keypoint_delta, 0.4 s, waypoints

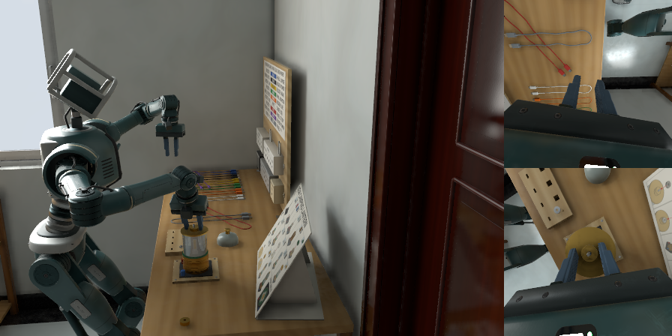R -196 640 1502, 6 91 41, 99 0 -14, 37. L -335 524 1988, 0 100 0, -99 0 14, 27. Base. Camera 805, 0 29 96, 100 1 0

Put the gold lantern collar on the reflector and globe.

R506462513499503494491503498 L500500500 B500500500
